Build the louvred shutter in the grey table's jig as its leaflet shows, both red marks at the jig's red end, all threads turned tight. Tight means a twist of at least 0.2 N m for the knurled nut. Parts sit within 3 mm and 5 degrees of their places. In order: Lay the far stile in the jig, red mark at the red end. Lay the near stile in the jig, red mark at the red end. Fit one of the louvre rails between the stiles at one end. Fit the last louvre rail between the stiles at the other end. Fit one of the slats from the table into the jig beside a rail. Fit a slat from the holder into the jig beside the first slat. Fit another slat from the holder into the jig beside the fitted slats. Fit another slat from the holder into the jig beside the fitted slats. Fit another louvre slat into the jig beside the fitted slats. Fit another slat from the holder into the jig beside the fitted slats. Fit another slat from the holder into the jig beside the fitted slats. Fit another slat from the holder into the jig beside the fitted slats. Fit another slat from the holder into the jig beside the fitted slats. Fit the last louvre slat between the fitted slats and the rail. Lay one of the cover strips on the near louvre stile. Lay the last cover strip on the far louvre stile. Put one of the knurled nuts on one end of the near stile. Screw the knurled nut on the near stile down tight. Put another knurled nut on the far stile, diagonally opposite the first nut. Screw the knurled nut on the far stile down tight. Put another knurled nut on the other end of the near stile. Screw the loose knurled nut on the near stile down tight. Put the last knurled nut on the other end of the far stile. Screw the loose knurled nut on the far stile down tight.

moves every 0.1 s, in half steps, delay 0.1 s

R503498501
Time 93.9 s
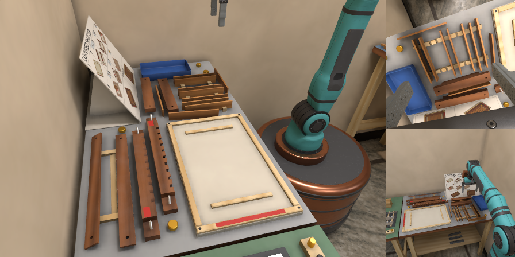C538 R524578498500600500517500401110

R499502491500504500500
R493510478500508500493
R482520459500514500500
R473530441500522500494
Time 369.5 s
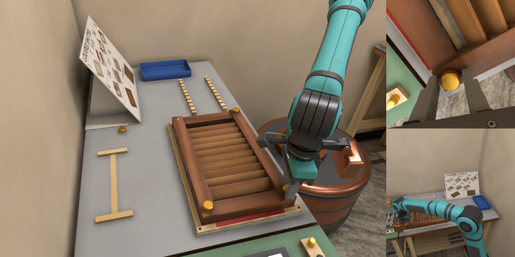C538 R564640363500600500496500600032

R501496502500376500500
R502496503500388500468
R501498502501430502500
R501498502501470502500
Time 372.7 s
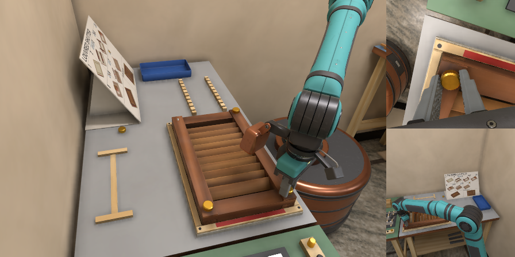C538 R564640363500600500422500438025

R503498501500624500500
R503498501500624500500
R501498502498596501500
R501498502498552501500
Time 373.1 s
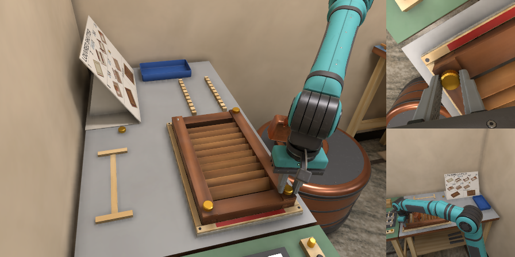C538 R564640363500600500401500513025

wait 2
R501498502500500500500
hold
R503498501500500500510
R503498501500500500507
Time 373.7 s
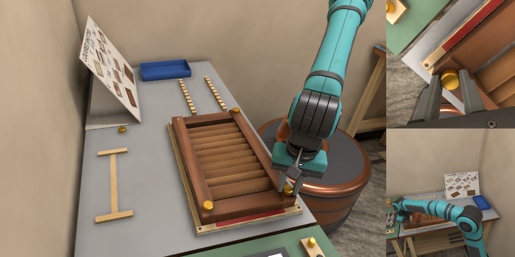C538 R564640363500600500404500526025

hold
hold
hold
R501496502500472500500
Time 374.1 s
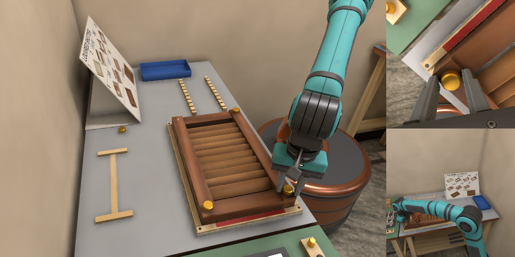C538 R564640363500600500404500526032

R501498502500426500500
R501498502500390500500
R502498503500376500500
R502496503498372501500
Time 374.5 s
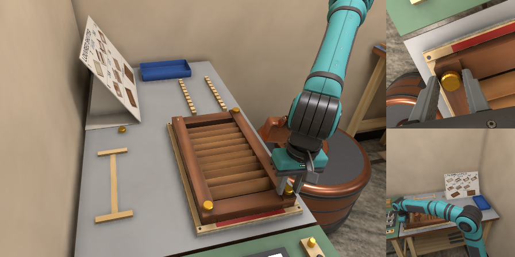C538 R564640362500600500403501478032

R501496502498372501500
R501496502498372501500
R501498502500372500500
R502496503500372500500
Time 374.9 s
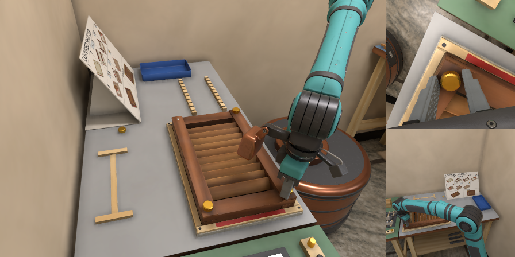C538 R564640362500600500452500413032

R501496502498372501500
R501496502498374501500
R501498502498374501500
R502498503500374500500
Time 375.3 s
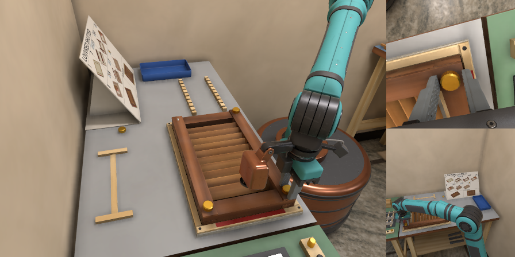C538 R564640362500600500532500405032

R502496503500372500500
R501496502500372500500
R501496502499372498500
R501498502499372498500
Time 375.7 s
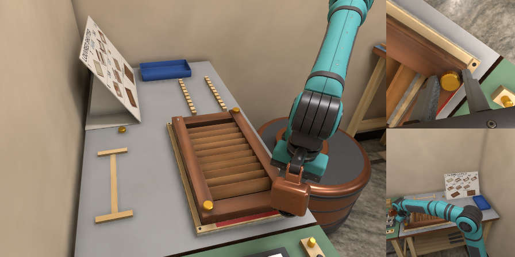C538 R564640363500600500592500461032

R499498503500372500500
R501496502500374500500
R501496502500374500500
R501496502499374498500
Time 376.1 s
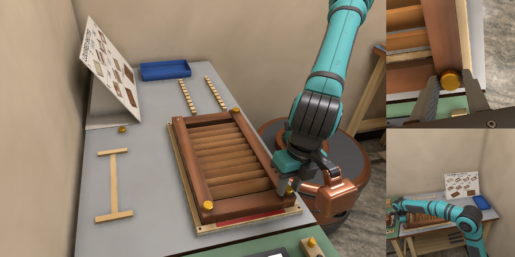C538 R564640363500600500591500542032

R501498502500372500500
R501498502500372500500
R502498503500372500500
R502496503502372499500
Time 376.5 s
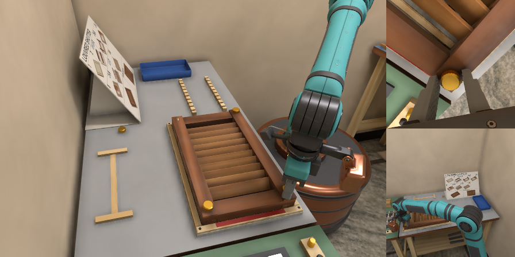C538 R564640362500600500530500596032

R501496502500372500500
R501496502500374500500
R501498502500374500468
R501498502501402502500
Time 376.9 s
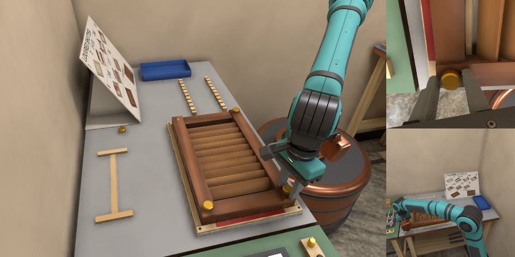C538 R564640363500600500449500586032

R501498502501446502500
hold
hold
R501498502500530500500
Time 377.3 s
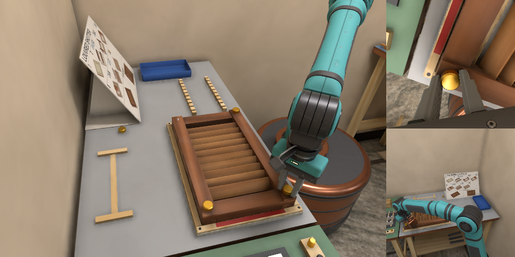C538 R564640363500600500423500564025

R501498502500574500500
R501498502500608500500
R501498502500622500500
R501498502500624500500
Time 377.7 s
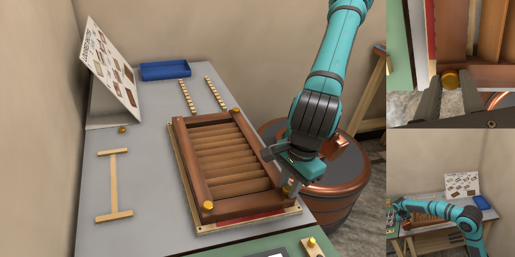C538 R564640363500600500462500593025

R501498502500624500500
R501498502500624500500
R501498502500624500500
R501498502500624500500
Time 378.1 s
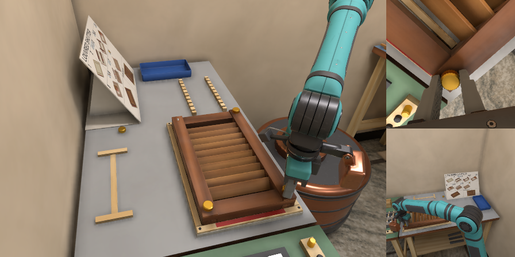C538 R564640362500600500542500591025

R502498503500624500500
R502498503500624500500
R502498503500626500500
R502498503500626500500
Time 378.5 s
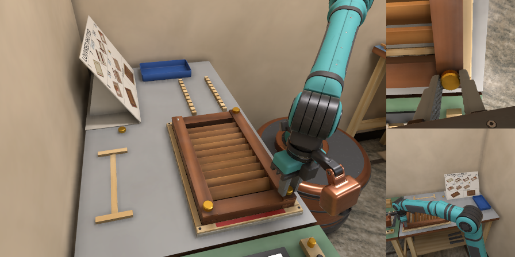C538 R564640362500600500595500532025

R502498503500624500500
R502498503500624500500
R502498503500624500500
R502498503500624500500
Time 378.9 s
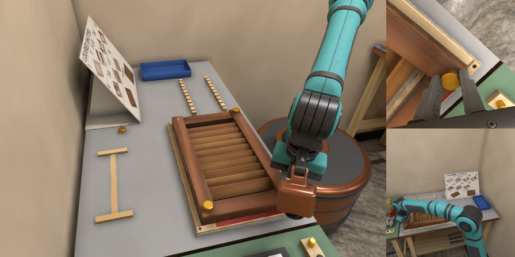C538 R564640362500600500588500453025

R502498503500624500500
R502498503500626500500
R502498503500626500500
R502498503500624500500
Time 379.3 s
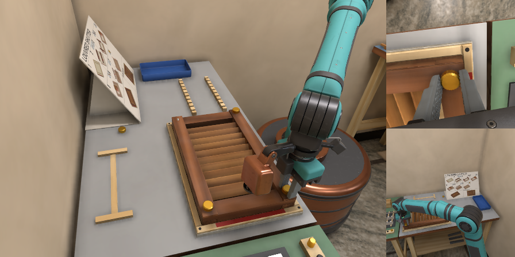C538 R564640363500600500525500403025

R504498502500624500500
R504498502500624500500
R504498502500624500500
R504498502500624500500
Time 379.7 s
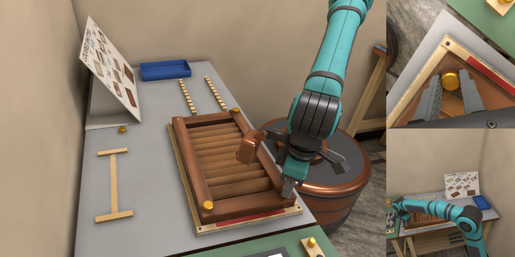C538 R564640363500600500447500415025

R503498501500624500500
R503498501500626500500
R503498501500626500500
R503498501498618501500
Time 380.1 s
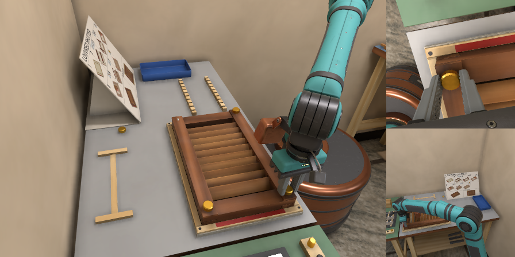C538 R564640363500600501402500481025

R501498502498578501500
R501498502500536500500
hold
hold
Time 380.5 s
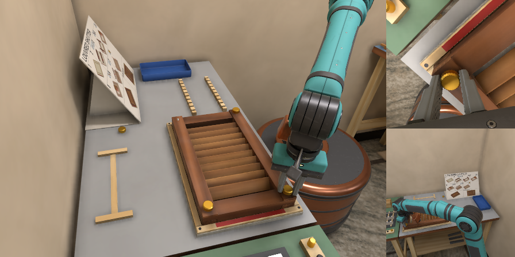C538 R564640363500600501403500526025

hold
R503498501497500499510
R503498501497500499507
R501498502500500500500
hold
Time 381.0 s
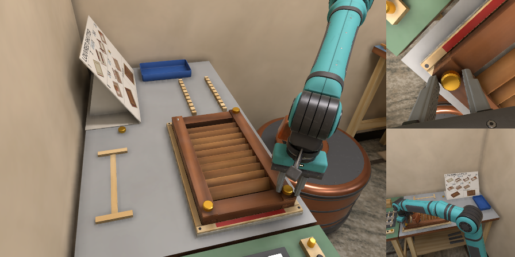C538 R564640363500600500403500526032

R501496502500474500500
R501496502500430500500
R502496503500392500500
R501496502500376500500
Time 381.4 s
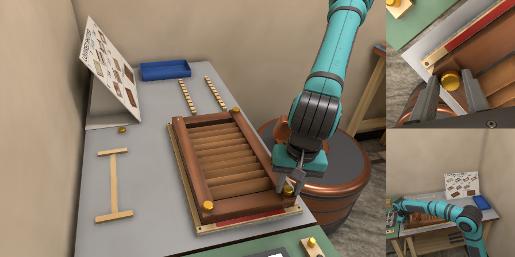C538 R564640363500600500400500508032

R501496502500372500500
R501498502500372500500
R502498503498372501500
R502496503498374501500
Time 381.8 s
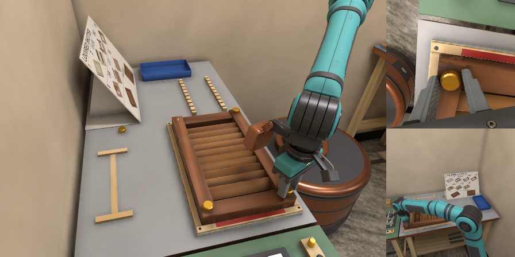C538 R564640363500600501426501433032

R502496503498374501500
R501496502500372500500
R501498502500372500500
R501498502500372500500
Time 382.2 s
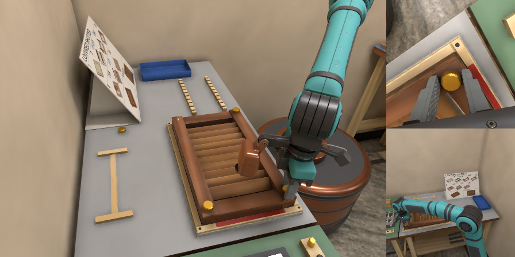C538 R564640363500600500500500400032

R501498502500374500500
R501496502499372498500
R501496502499372498500
R502496503497372499500
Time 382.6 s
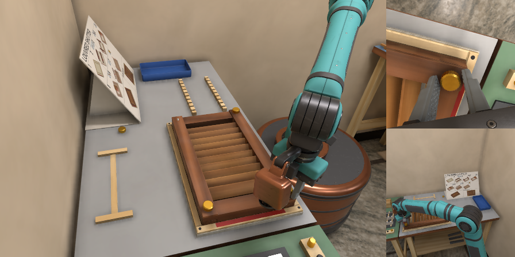C538 R564640363500600501574500433032

R502496503498374501500
R501496502500374500500
R501498502500372500500
R501498502500372500500
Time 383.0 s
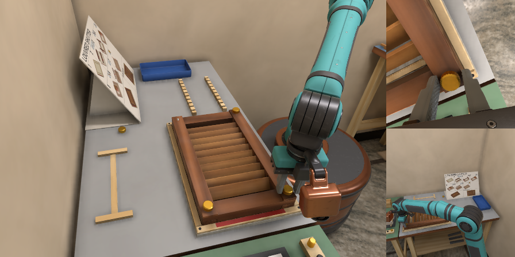C538 R564640363500600500599500510032

R501496502500372500500
R501496502500374500500
R501498502502374499500
R501498502502372499500
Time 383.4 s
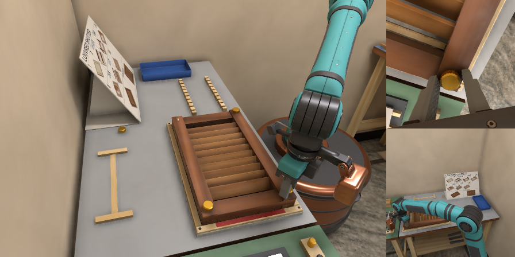C538 R564640363499600500559500581032

R501496502502372499500
R501496502500372500500
R501496502500374500500
R501498502500374500500
